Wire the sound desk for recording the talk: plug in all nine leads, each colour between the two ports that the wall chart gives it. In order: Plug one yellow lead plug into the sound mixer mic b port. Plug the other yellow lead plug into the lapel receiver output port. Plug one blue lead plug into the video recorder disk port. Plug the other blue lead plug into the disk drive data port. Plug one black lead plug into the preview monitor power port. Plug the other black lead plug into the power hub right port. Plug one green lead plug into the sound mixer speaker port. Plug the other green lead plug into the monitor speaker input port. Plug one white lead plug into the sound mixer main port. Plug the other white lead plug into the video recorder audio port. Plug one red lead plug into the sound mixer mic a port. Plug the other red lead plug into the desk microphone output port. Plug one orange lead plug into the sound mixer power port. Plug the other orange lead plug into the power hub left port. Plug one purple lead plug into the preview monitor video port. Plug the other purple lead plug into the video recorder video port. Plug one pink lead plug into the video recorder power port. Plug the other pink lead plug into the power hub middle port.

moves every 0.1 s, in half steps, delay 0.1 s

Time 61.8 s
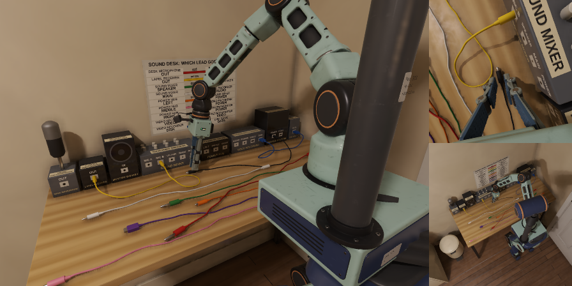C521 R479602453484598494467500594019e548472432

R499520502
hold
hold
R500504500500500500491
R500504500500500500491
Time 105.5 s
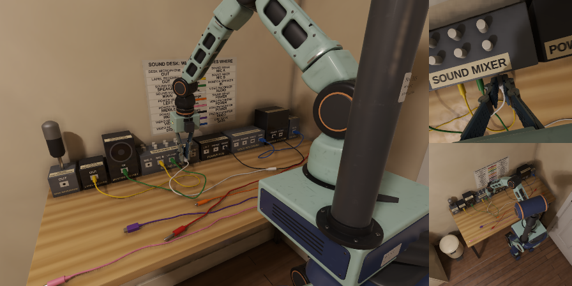C521 R468595463491598516588501547012e526465415

R501500498498500499508
R501500496
R505500491501502498500
R504498493501502498480
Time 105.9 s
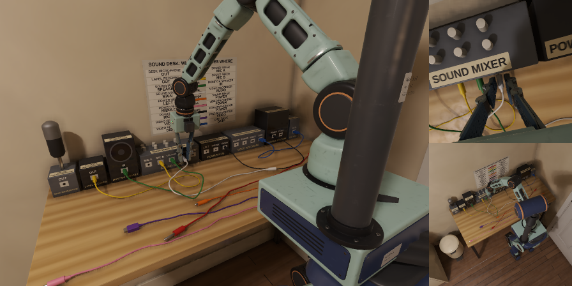C521 R469595462491599515588501547020e526465414

hold
hold
R500500500
hold
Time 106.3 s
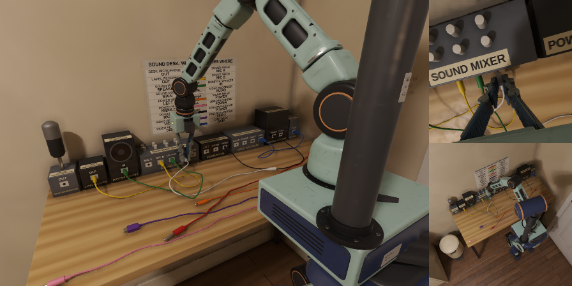C521 R469595461492599515589500546012e526464414

hold
R498500506
R494498511
R491498514
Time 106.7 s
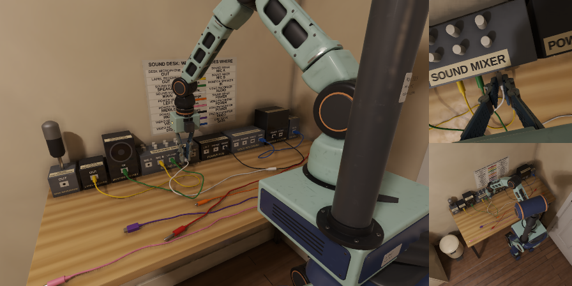C521 R469595461493599514589500546012e526465415

R490498518
R489498522503500503500
R486498525
hold
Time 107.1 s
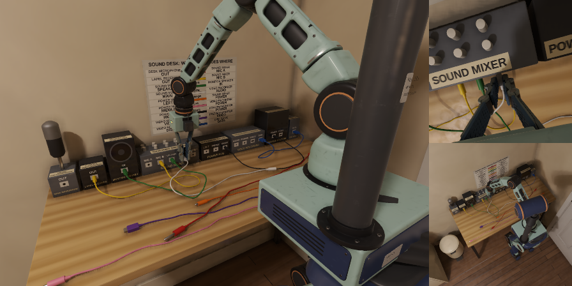C521 R468595463493599514589500546012e525466416

hold
R496500507
R501502496
R502502494
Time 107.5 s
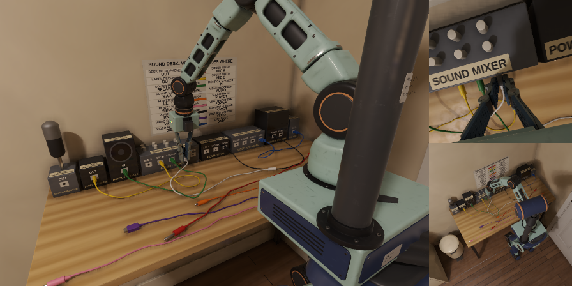C521 R468595463492598515589500546011e525465415

hold
hold
R501500498498500499510
R501498498
R502480492
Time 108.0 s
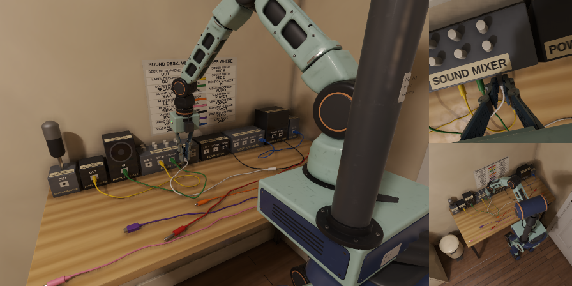C521 R468595463492598515589500546015e526465415

R508462488500502500503
R527452488500512500500
R545456491500522500500
R556472497500530500500
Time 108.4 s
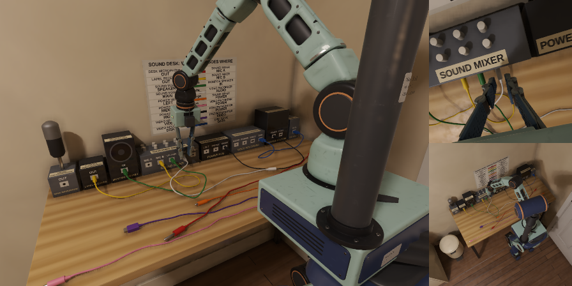C521 R472587460492598516591501540022e531458409

R560492503499534497500
R561502505499536497500
R564502504500536500500
R565500502500536500500
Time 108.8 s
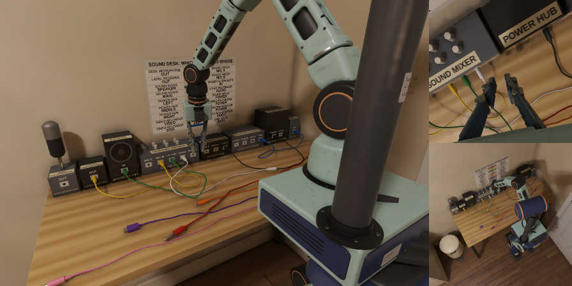C521 R486585460497598517599500516022e534454405

R565502502498536499500
R563502501499536497500
R565502502501536498500
R565502500501536498500e517490493
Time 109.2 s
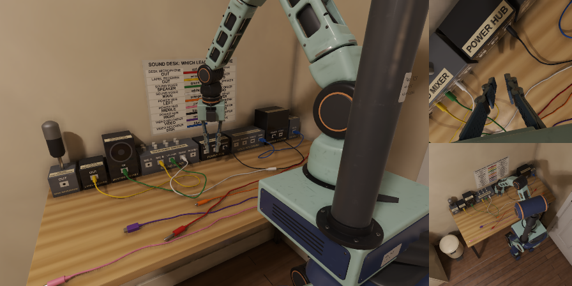C521 R500585461502599517599500488022e536451402

R565504500500536500500
R565502500500536500500
R564502498498536499500
R566504498499536497500
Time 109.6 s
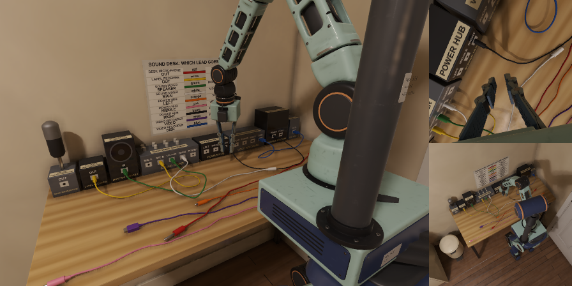C521 R514585460506599516592501461022e540449401

R566504498501536498500
R564502498500536500500
R566502498500536500500
R566504496499536497500
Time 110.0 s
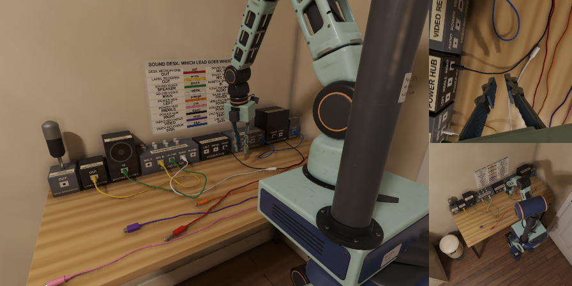C521 R529586460510599514578501437022e543448400

R566504498499536497500
R563504499500534500500
R559502498500532500500
R549500497501528498500
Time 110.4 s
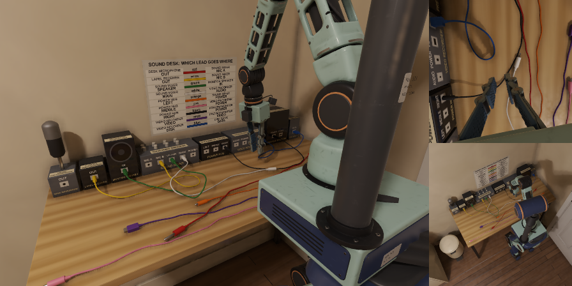C521 R543587459513599510559500419022e546448401

R534502498501520498500
R521502500500512500500
R511500499
R504500499
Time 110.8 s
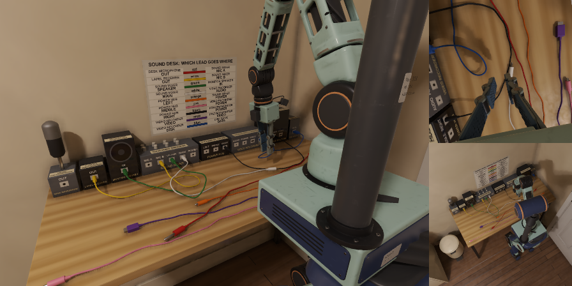C521 R550587459514599508547500412022e547448401

hold
hold
R494504494500508500490
R483510486501516498500
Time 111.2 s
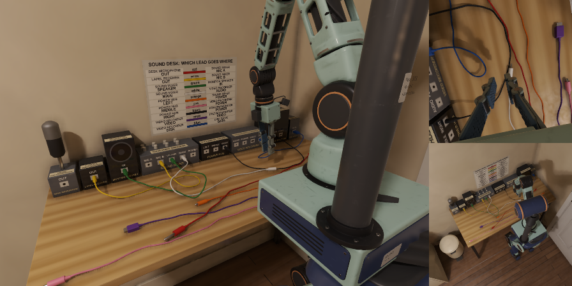C521 R549587459515599508545500411022e546448401

R476516477499524497500
R469522471498532499500
R467528471500534500500
R469534473500532500500
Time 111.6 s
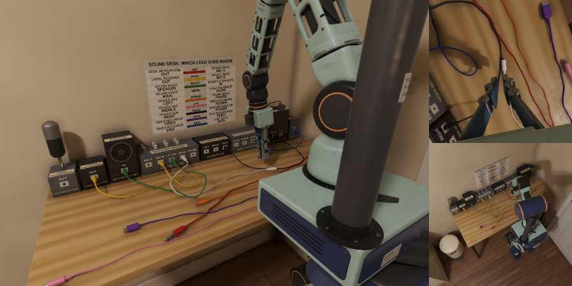C521 R543592453517598504525500403012e539450402

R479546481500522500500
R490552492500510500507
R496544499
R499528504
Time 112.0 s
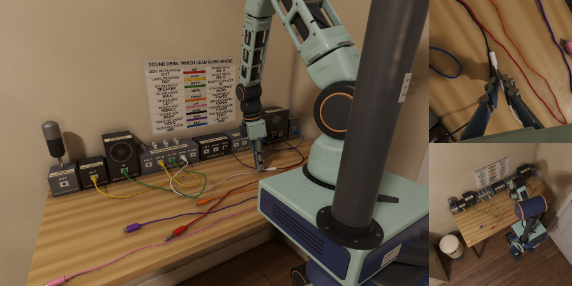C521 R540602451518598502514499401019e532456408

R499512504
R501504503
R511502504
R522502505
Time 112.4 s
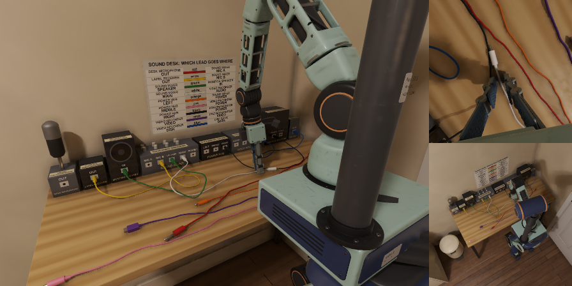C521 R541603451517598502514500401019e533457409

R530502504
R533502502
R532502504
R532502504
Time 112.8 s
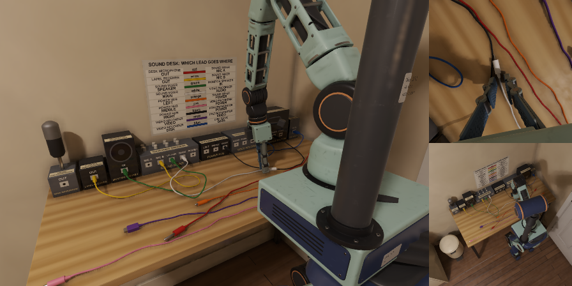C521 R547603452517598502514500401019e536456410

R530502504
R526504504
R518506504
R511510499
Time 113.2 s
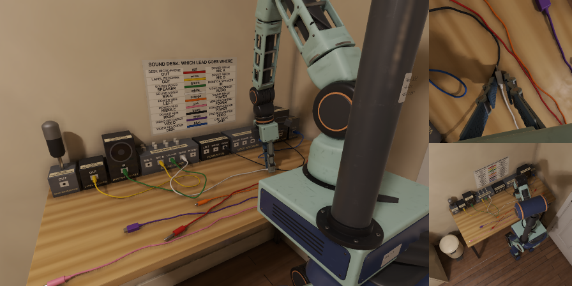C521 R552603453517599503515500401019e539456412

R504510499501500498490
R504510499499500497490
R504510499499500497491
R502510501500500500494
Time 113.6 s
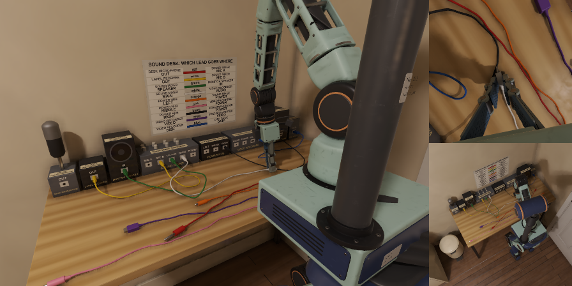C521 R552604453517599502515500401012e539456412

R502510501500500500494
R502508501501500498494
hold
hold
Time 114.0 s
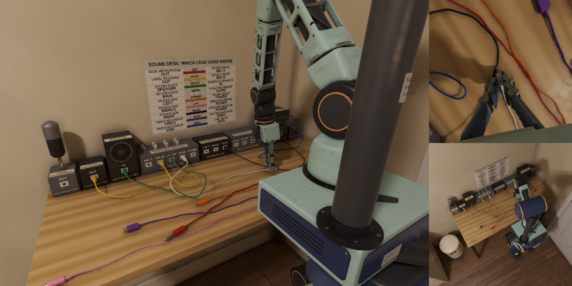C521 R552604453517598503514500401012e539456412

R498492506500494500500
R495472509500484500500e516482484
R489452513500474500500e524472470
R486444518500468500500e524470464
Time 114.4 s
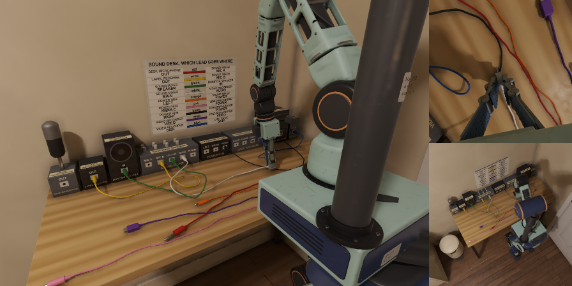C521 R551598455517599505526500403012e542453408

R485452520498464499500e522476471
R485464520500464500500e519484481
R482476522500464500500e514490488
R482482522500462500500e513494494
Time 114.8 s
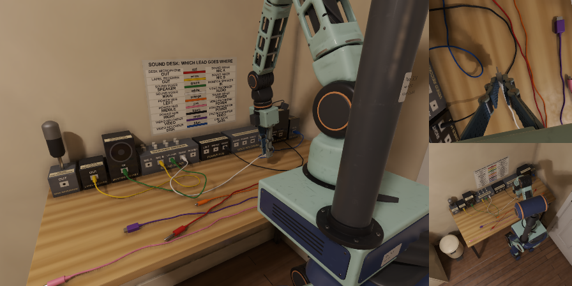C521 R548590459515598509551500414012e546449403

R482486522500462500500e513496498
R483490520500464500500
R483494520500464500500
R481496519502462501500
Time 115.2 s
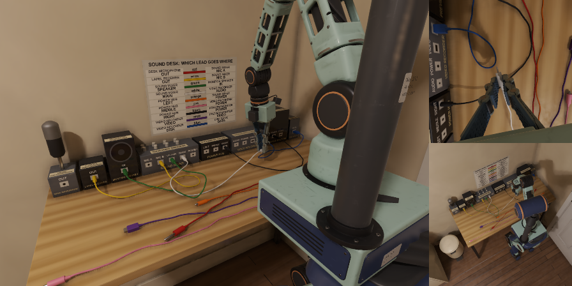C521 R544587463512598512573499432012e548448403

R483498520501464503500
R483498520499464502500
R483500520500464500500
R481500519500462500500
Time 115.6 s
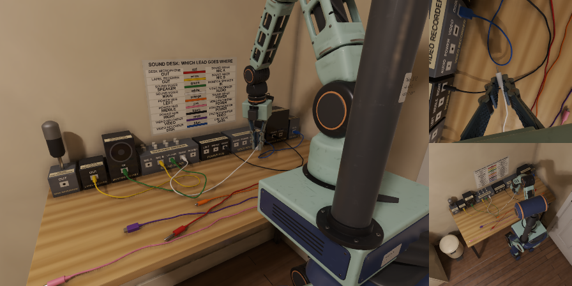C521 R540587468508599515589500455012e551449405

R483500520500462500500
R482498522502464501500
R481498519501464503500
R481500519500462500500
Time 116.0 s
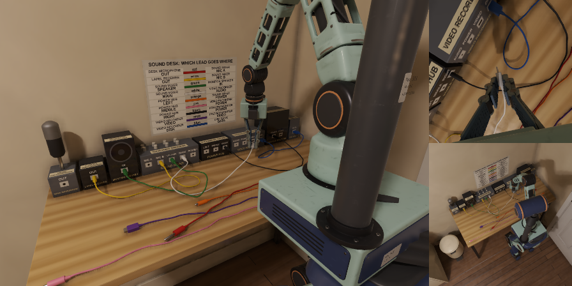C521 R536587472503598517598500482012e554450408

R483500520500462500500
R483500520500464500500
R483500520499464502500
R483502520499464502500
